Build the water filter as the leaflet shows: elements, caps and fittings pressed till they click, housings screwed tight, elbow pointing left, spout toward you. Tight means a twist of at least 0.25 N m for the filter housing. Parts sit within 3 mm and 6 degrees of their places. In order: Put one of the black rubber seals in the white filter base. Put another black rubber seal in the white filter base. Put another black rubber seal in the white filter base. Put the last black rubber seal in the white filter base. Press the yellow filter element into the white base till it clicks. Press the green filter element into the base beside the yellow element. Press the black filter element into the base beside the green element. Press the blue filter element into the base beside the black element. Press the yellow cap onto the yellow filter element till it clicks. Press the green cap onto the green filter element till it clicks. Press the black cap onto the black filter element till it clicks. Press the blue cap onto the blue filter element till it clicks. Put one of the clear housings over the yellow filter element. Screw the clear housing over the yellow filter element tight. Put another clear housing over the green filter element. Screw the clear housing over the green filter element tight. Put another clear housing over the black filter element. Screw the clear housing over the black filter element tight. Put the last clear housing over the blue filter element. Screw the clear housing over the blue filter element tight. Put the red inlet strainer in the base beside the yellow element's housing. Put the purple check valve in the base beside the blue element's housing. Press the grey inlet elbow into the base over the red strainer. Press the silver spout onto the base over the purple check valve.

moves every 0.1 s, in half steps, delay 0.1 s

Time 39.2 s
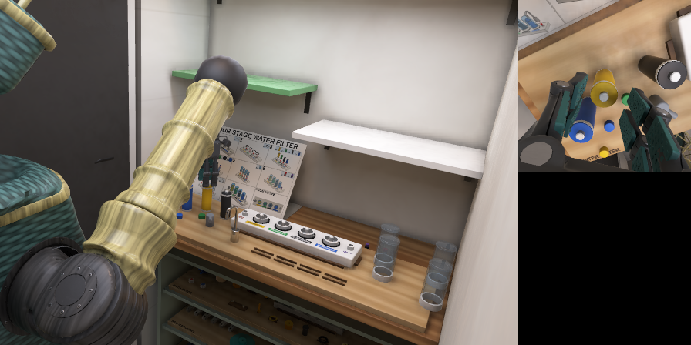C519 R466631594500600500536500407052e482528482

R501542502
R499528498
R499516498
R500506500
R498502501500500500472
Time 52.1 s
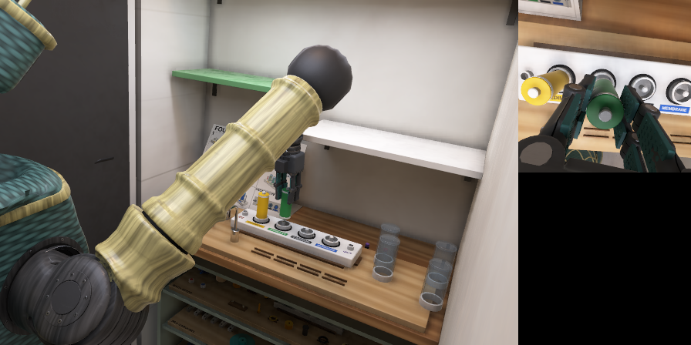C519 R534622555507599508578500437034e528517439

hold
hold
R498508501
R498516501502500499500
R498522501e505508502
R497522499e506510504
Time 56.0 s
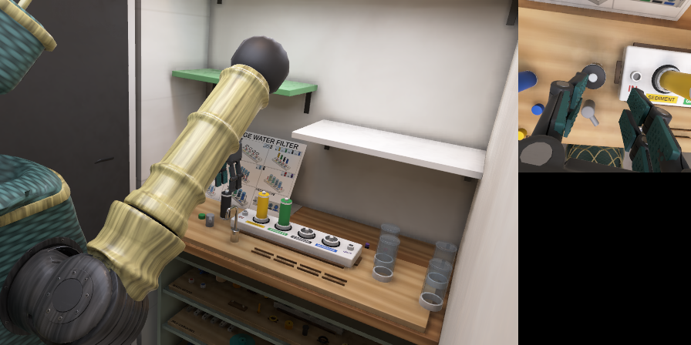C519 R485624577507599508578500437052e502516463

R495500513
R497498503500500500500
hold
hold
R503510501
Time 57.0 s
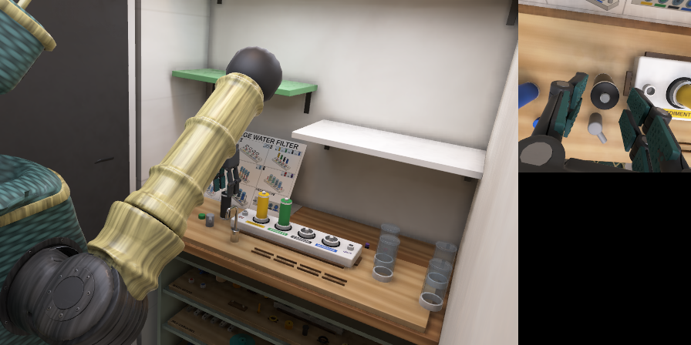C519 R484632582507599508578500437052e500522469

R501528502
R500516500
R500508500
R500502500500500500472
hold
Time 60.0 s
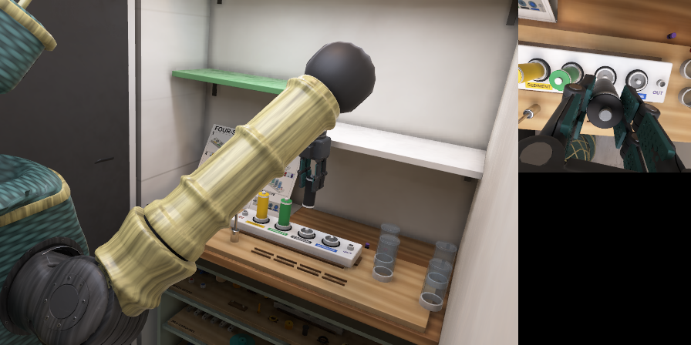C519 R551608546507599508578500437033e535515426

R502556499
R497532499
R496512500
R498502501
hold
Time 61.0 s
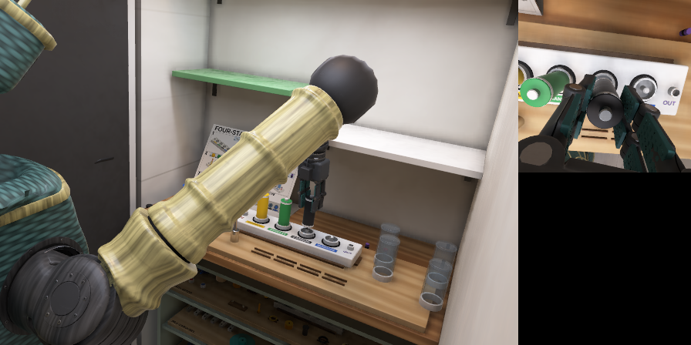C519 R552623546507599508578500437033e538520428

R497522499
R500520500
R500518500e508512503
R498518501
R498516501
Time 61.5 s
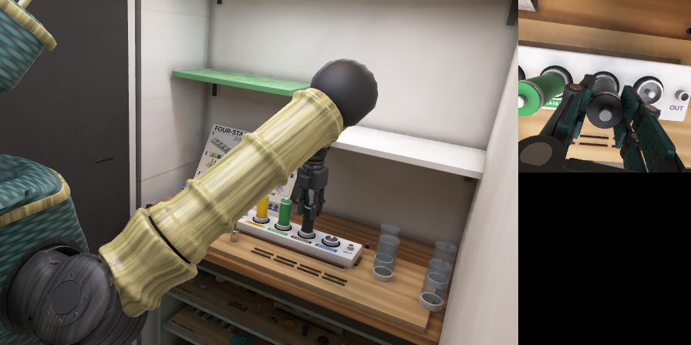C519 R552629545507599509578500437033e539522430

R500514500
R499510498
R499510498
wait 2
R499504498
R499500498502500499515
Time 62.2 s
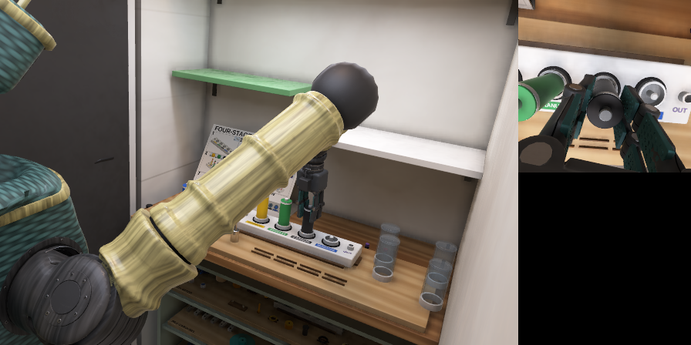C519 R552631546507599509578500437033e539522431

R499500498502500499511
hold
hold
R498496501
R498484501
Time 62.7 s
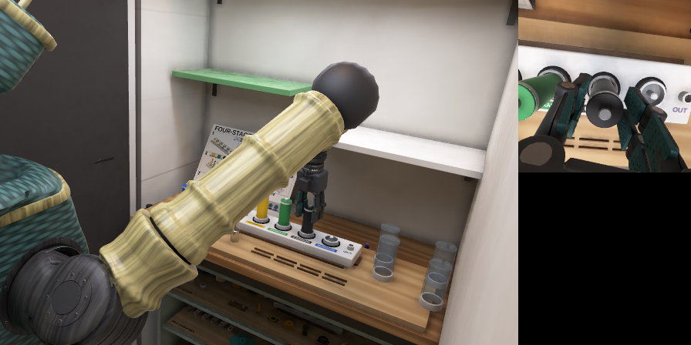C519 R552631545507599509578500437045e539522430

R498466501
R496438500e492482484
R488416499500500500508e488474479
R471420498e481468482
R447438500e474468492
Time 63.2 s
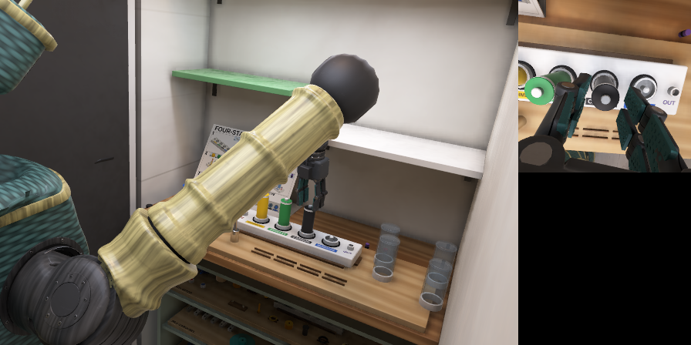C519 R551619545507599510578500437047e537518427

R418468503e466468502
R394490505498500501500e460468514
R379508510e453472528
R374514518e450476539
R375518529e446484549
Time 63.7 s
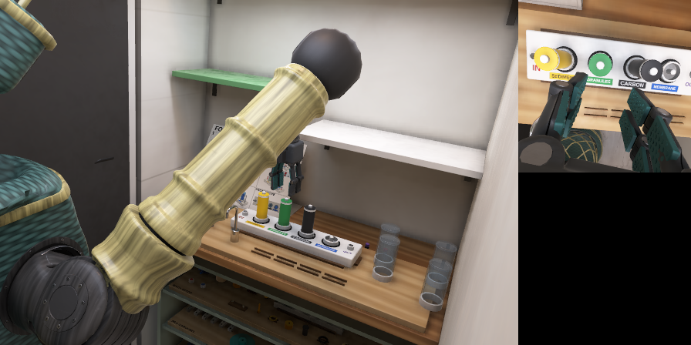C519 R527611547507599509578500437053e527509428

R377518539e442490560
R380520546e440496565
R383518552e437502569
R384518554e435506569
R386518555e435510569
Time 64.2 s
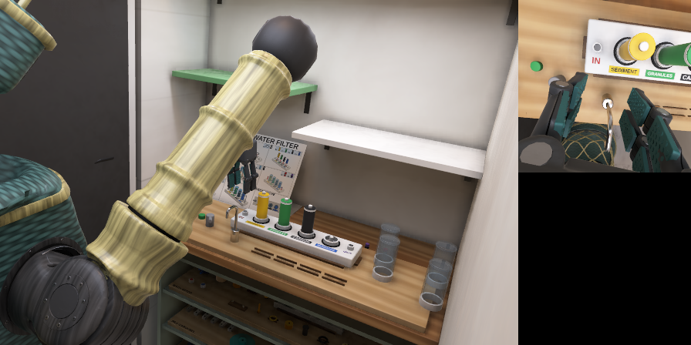C519 R494616557507599509578500437053e510506444

R389518560e434518572
R390518568e431526576
R399520577
R409518584
R424514579500498500500
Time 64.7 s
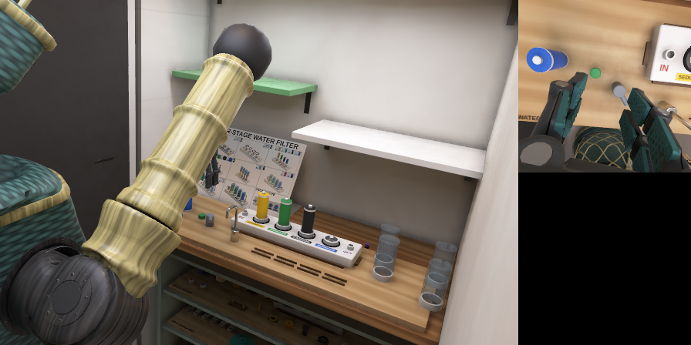C519 R464621575507599508578500437053e491512465

R438512566e456544558
R460508547501500502500e476534538
R480504529
R491500513
hold
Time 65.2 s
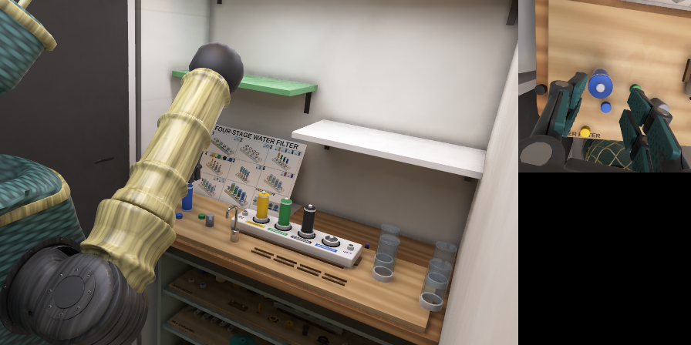C519 R449624590506600507578500437053e479522478

hold
hold
R501510502
R500522504
R501540506
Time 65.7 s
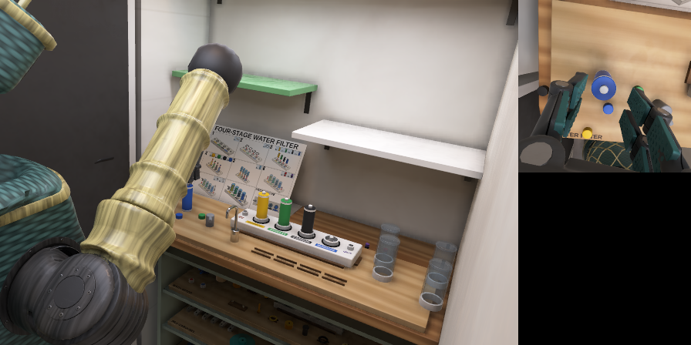C519 R449625591506600508578500437053e479522479

R503554505502500499500
R503554505
R503540505e504522514
R503528501e507518510
R503518501
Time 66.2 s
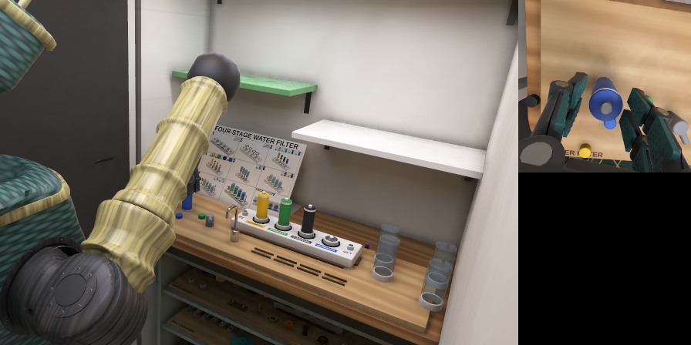C519 R449637592506599508578500438053e478528483

hold
R497500499500500500472
hold
hold
R500500500
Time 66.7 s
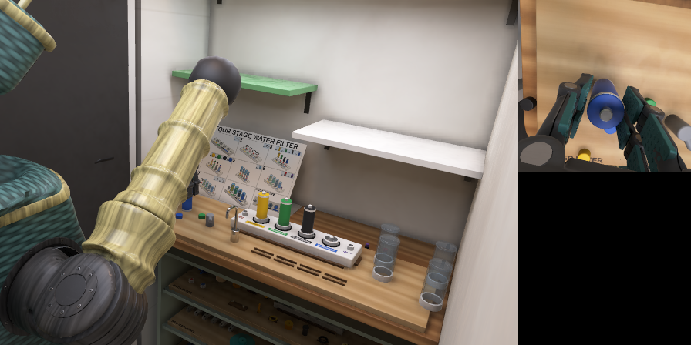C519 R449640592506599508578500437034e479529483

R500498500
R500488500
R505476496
R518468481
R535464462
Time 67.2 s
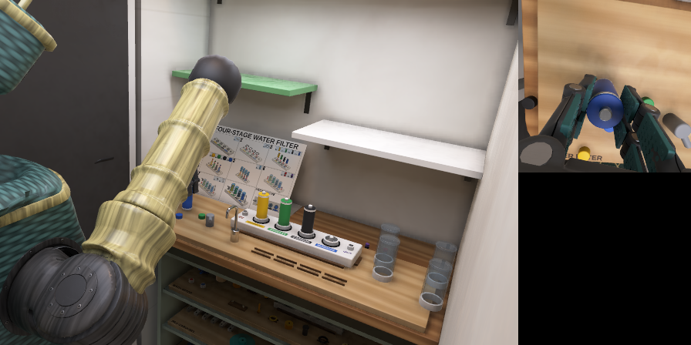C519 R450637592506599508578500437033e479527483

R556464439e549454449
R572464423e564448433
R583466418e565450426
R587466420e566458423
R592466427e567466425
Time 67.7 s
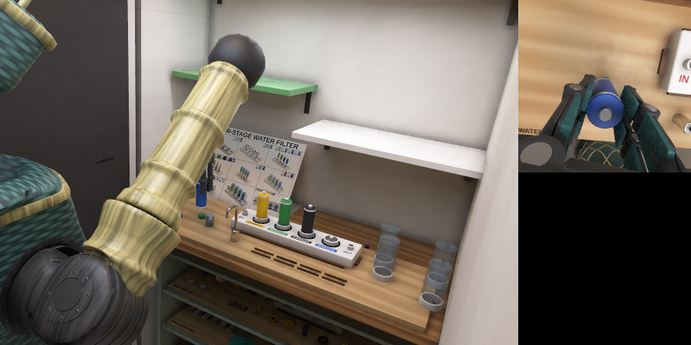C519 R466628576506599509578501438033e492514467

R599466432e565472426
R604466439e566480428
R604466443e562488430
R606466447e560492430
R607464451e559494431
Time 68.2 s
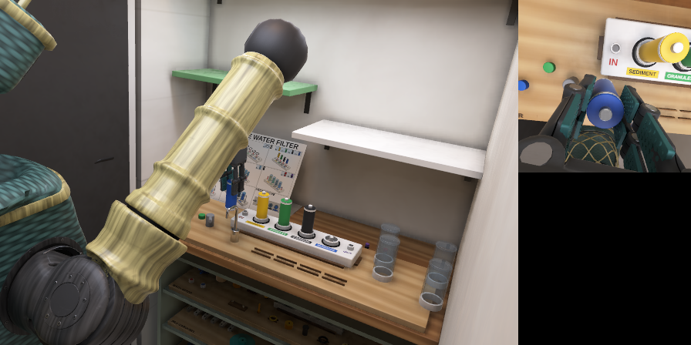C519 R492619558506599509578501438033e510507446

R606466449e555498433
R605466450e552502432
R608466452e550506435
R611466458e548508441
R613468463e545514449
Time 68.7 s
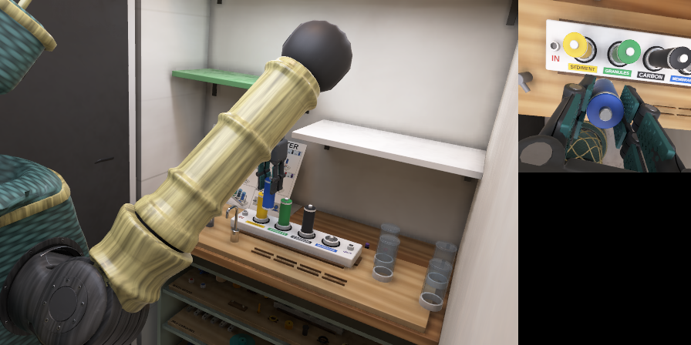C519 R522609545506599509578501438033e526507426

R615466471e540518457
R616466480e536520468
R614472485e532522479
R603488490e531526490
R590508494
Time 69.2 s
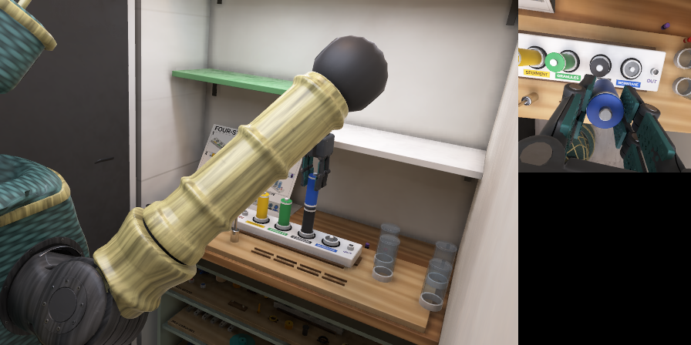C519 R553601537506599508578501437033e537512415

R565538497
R543562498
R522576499e521530512
R507572501
R500556500
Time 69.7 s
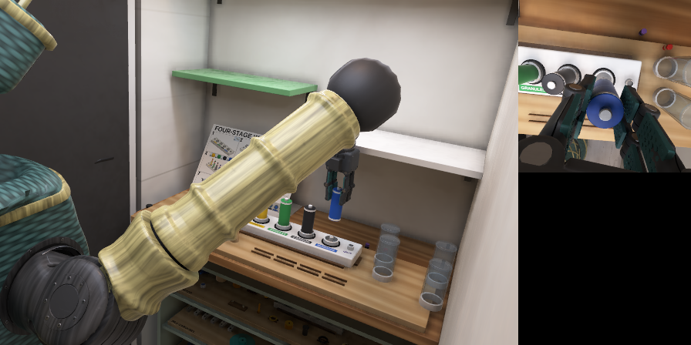C519 R570613536506599508578500437033e544520417

R498532501
R498512501
hold
hold
hold
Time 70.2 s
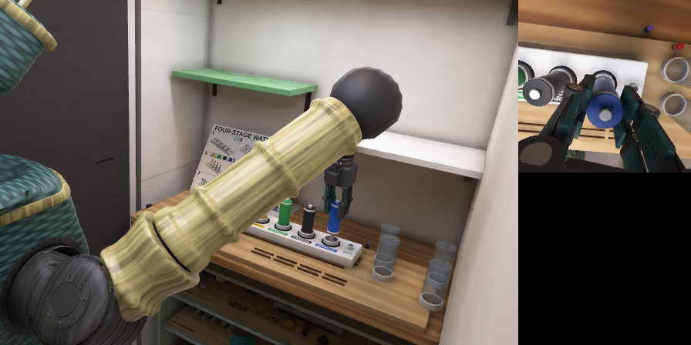C519 R570621536507599508578500437033e545523418

hold
hold
R497498499
hold
R498498501
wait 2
R497508499
R497516497502500499500
R498522496
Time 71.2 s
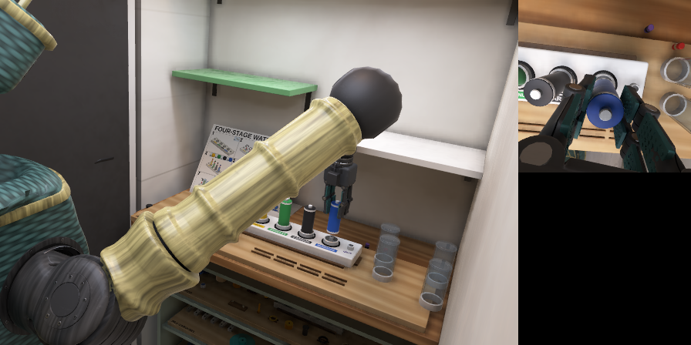C519 R570622536507599508578500437033e545523419

R499522498
R498522501
R498520501
R498518501e509512500
R500516500e509512500
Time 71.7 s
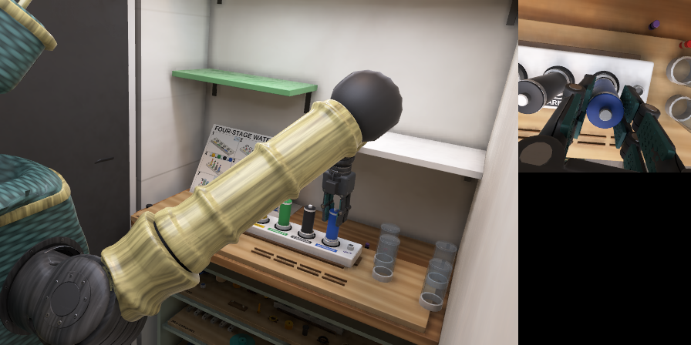C519 R569628536507599509578500437033e546524420

R500516500
R498514501
R497510499
hold
hold
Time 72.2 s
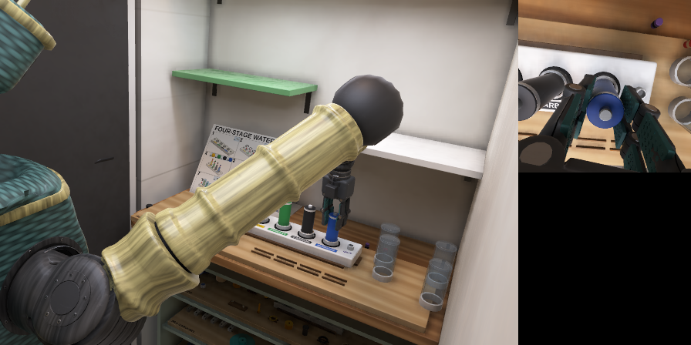C519 R570631536507599509578500437033e547526420

R497504499
R497500499502500499515
R497498499502500499511
hold
R498498501500500500500
R498496501
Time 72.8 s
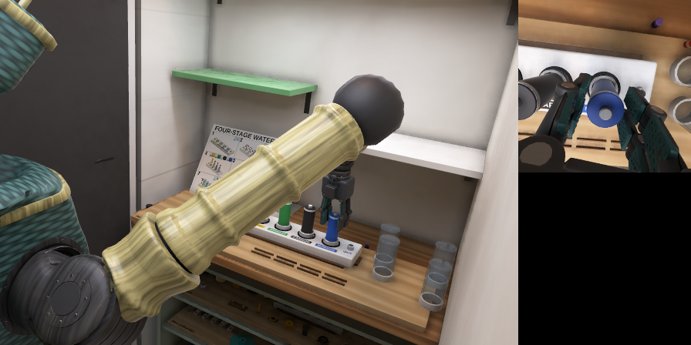C519 R569631535507599510578500437045e547525420

R500484500
R498466501
R496440500
R489420501500500500494e487476482
R474420505500498500500e483474488
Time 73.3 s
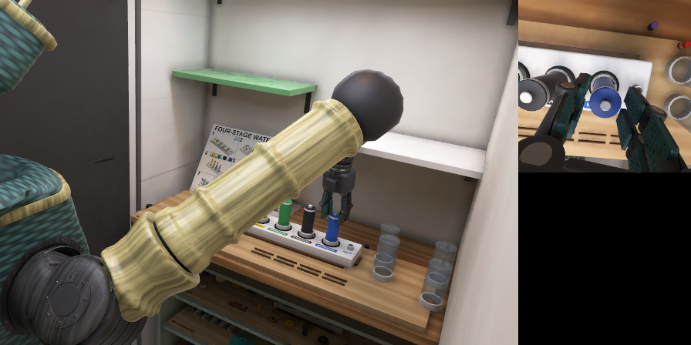C519 R569624536507599510578500437045e545523418

R451440509498498501500e478474499
R422468516498498501500e471472513
R397492521496496502500e465472525
R383506523496496502500e461474535
R377514526496496502500e461480540
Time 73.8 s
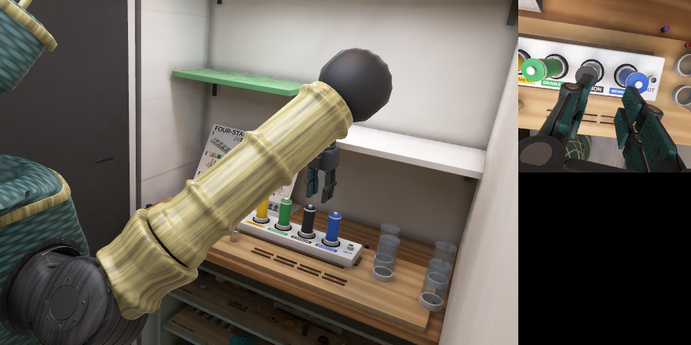C519 R553611539506599509579500439039e538515419

R376518526496496502500e458482543
R379520525498496501500e457484544
R377520526499496503500e456486547
R377520526497496503500e455488550
R377518526497496503500e452490553
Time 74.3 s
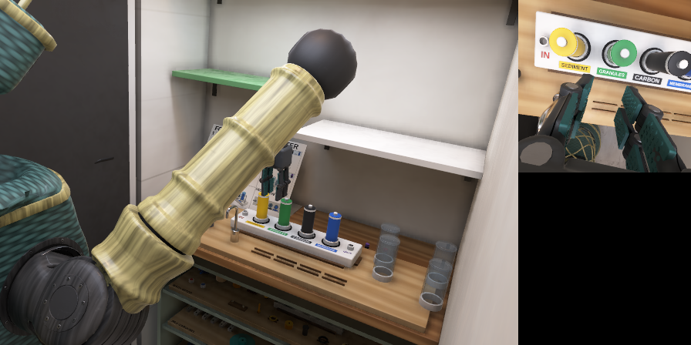C519 R519615546505600506582499442039e526510431

R378520527497494503500e449494552
R377518526e447496553
R377518526498496501500e445498554
R379518525496494502500
R377520526
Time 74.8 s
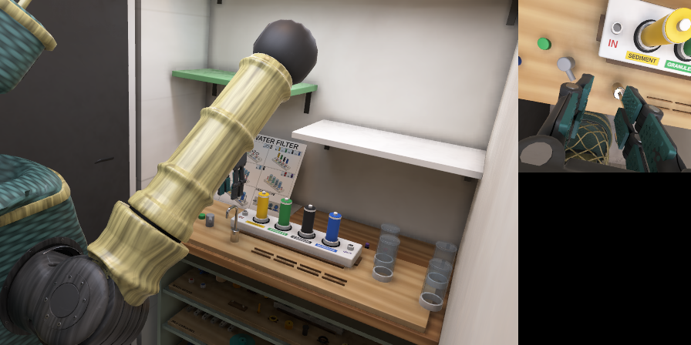C519 R485620553504600504584499446039e511508446

R377520526499496503500e437506555
R376518526499496503500e441512554
R380520527497496503500
R380522527497496503500
R386532524499494503500e438522553
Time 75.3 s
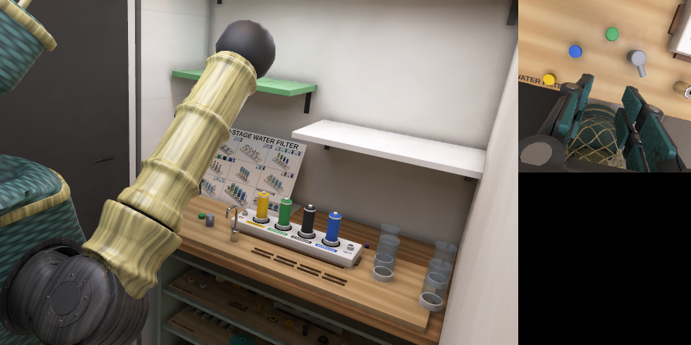C519 R452626560502600501586499449039e493509461

R402544521e446528551
R432556516499498503500
R460562509
R485550505
R498534501
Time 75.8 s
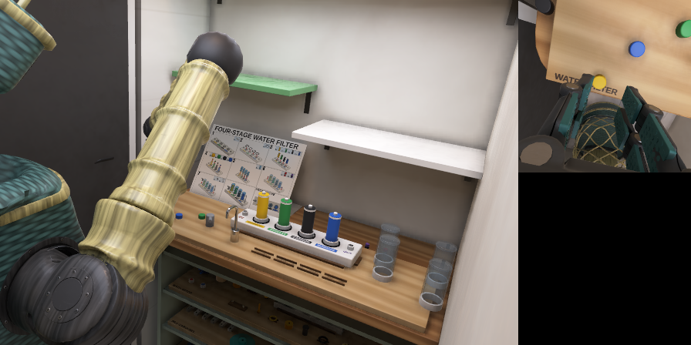C519 R429639564500600499588499452039e478517474

R502514499
R502504499
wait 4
R499500498
R502502499
hold
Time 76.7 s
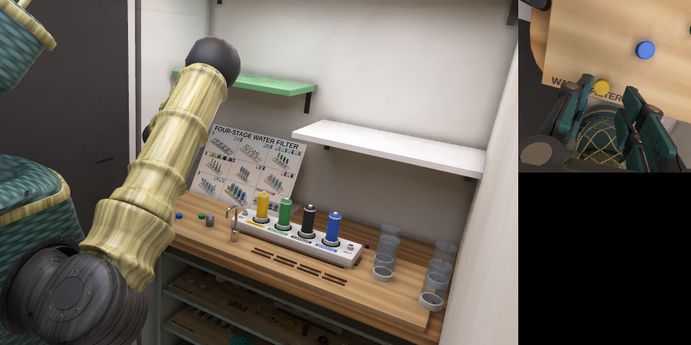C519 R428643564500600500588500452039e478518476

R500500500
hold
hold
R496512502
R495524504
R495536504
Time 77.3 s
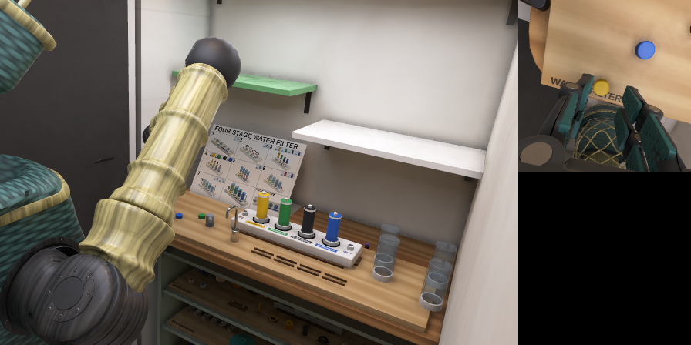C519 R428644565500600500588500452039e477519477

R495542504e499522518
R497534503
R500520500
R500508500
hold
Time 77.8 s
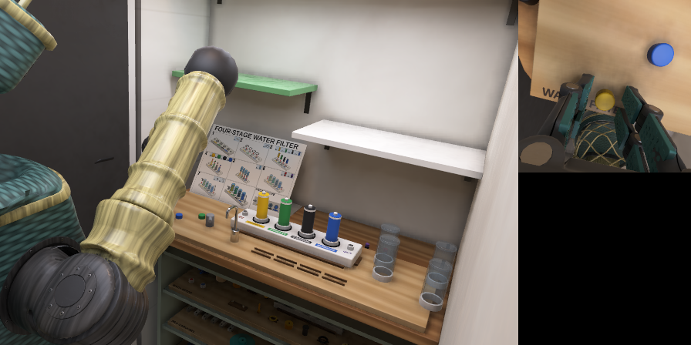C519 R428653565500600499588500452039e476524481

R500500500
R500500500500498500475
hold
hold
R500500500
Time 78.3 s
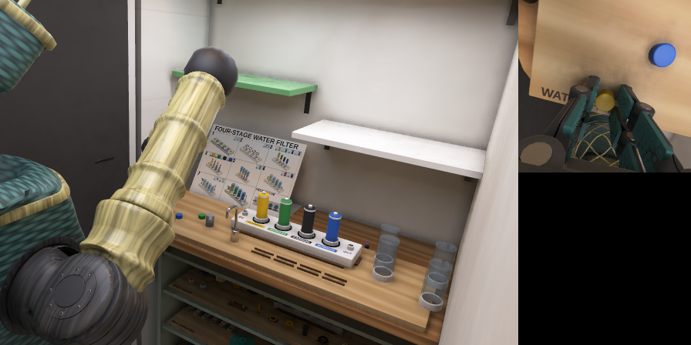C519 R427654565500600500588500452021e476524481

R500498500
R502488499
R506474499500500500490
R526464499
R543460498
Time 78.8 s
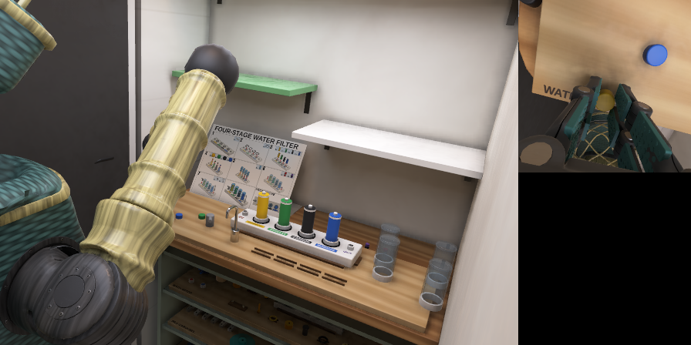C519 R429650566500600500588500452020e477522480

R534474498
hold
hold
R498500501
hold
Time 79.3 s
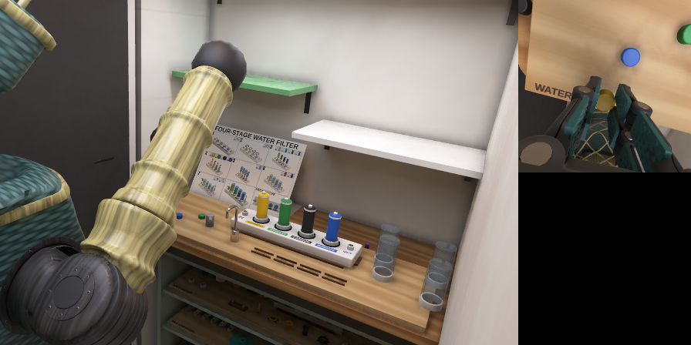C519 R434646565500600500588500452020e481520476

hold
hold
hold
R548478500e537494481
R597456500e568488462
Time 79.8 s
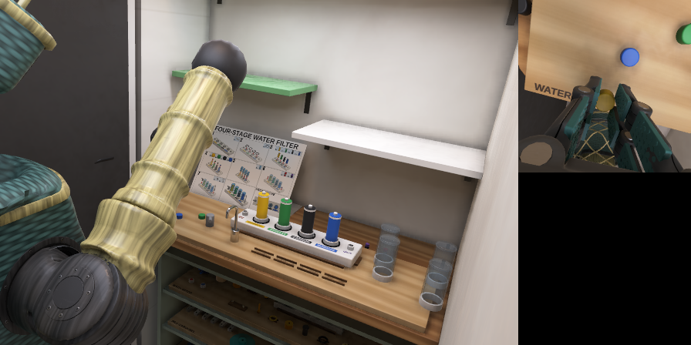C519 R435645565500600500588500453020e481520476

R618446498501502502500e579488452
R616450497e571490454
R612450499e565492455
R613450501e560494457
R616450499e558496458
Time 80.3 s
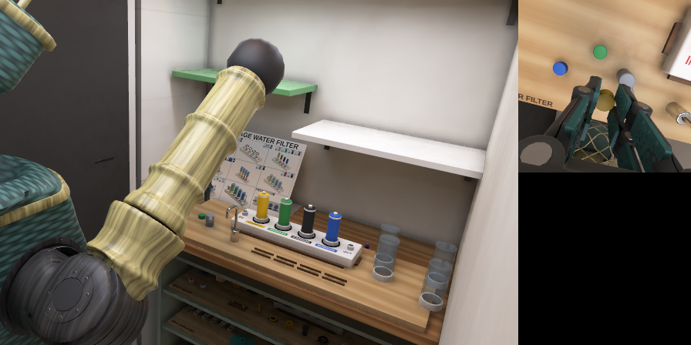C519 R467631565500600500588500452020e500517465

R616450499e554498460
R614450498e550502461
R612450499e548506465
R610456500
R602462502
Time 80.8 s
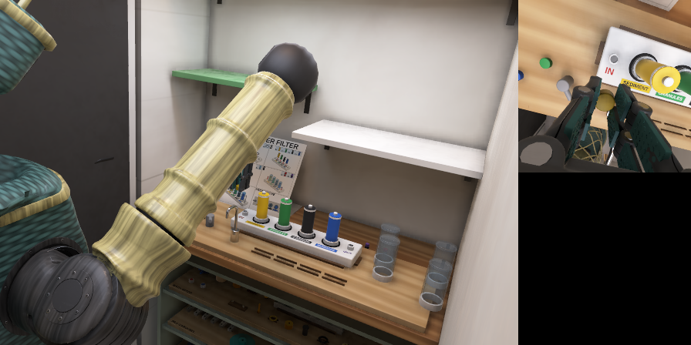C519 R499618565500600500588500452020e516517454

R580480501
R557496500
R533510500
R513518500500498500500
hold
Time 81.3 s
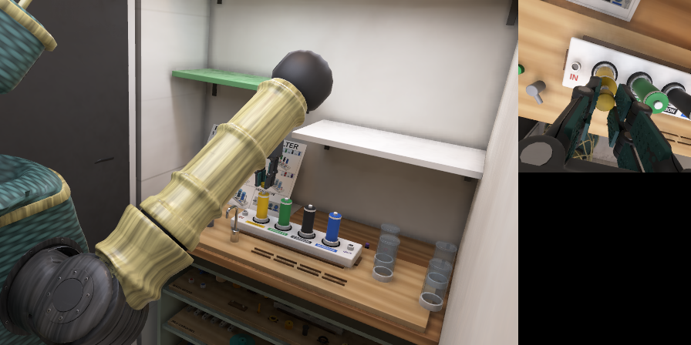C519 R516616565500600500588500452020e522520450

R498504501
hold
hold
hold
R498506501e505506502
R497512503e506510504
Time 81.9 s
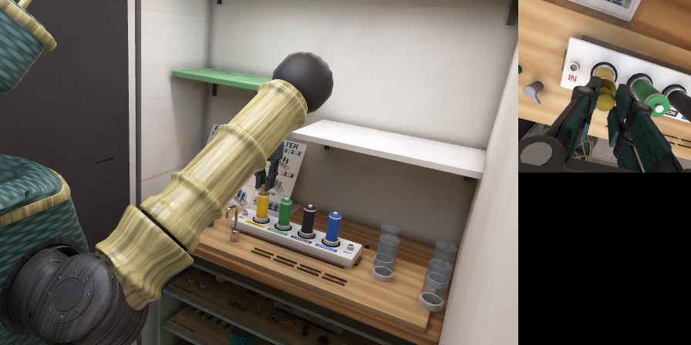C519 R516617565500600500588500452020e523521450

R499518503
R499522503
R498520501
R499518498
R500514500
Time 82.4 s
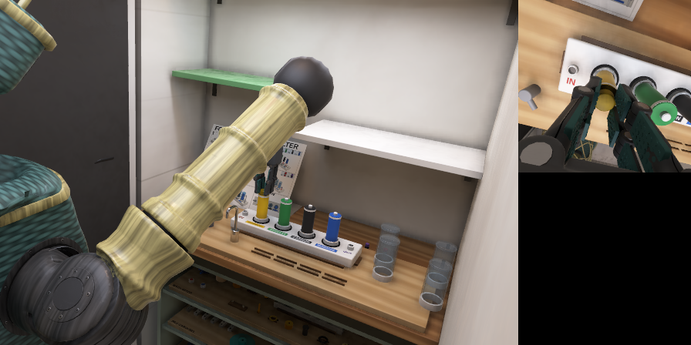C519 R516622566500600500588500452020e524523452

hold
hold
R500506500
R500502500500500500514
R500500500500500500511
hold
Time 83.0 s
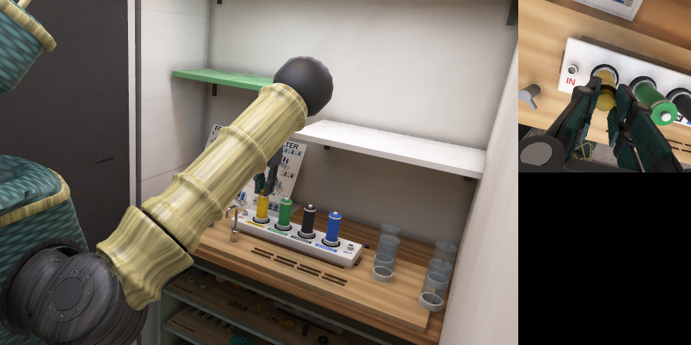C519 R516622566500600500588500452024e523523452

hold
R498496501
R498484501
R497470499500500500507
R493456499
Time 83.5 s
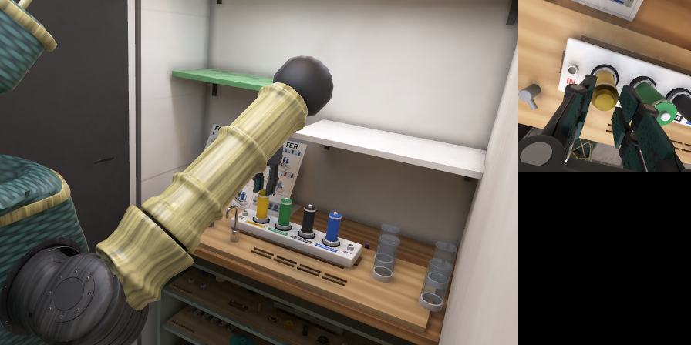C519 R516621566500600500588500452031e523522452

R486452502e492486493
R467472509e486490504
R447502513e477496517
R423534520e467502533
R407558523e461508544
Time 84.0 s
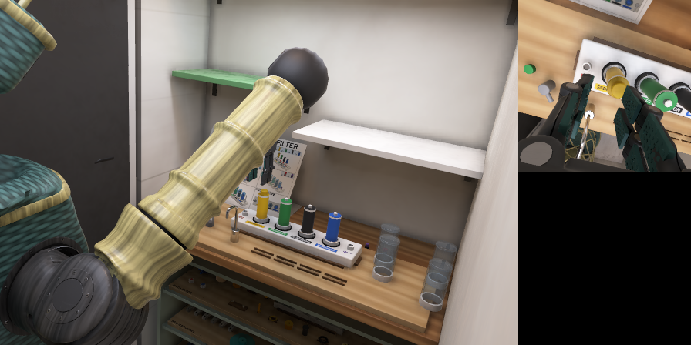C519 R509613567500600500588500452038e519519452

R401570524e458514552
R399572524e454518554
R402572525e453522555
R403570525e450524554
R414562520e456522547
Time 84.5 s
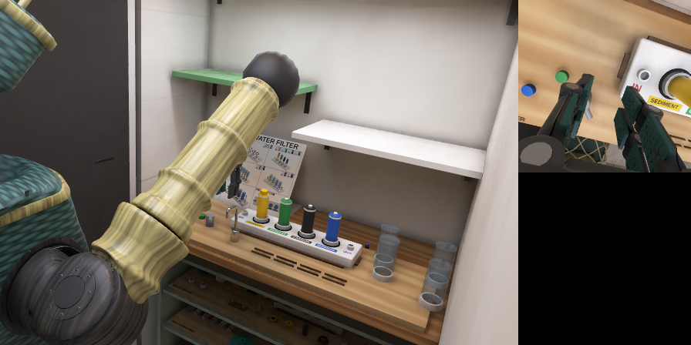C519 R482631574500600500588500452038e507523466

R430550515e462520537
R452532511e474514525
R470520507e485510516
R486508504e494504505
Re500502500
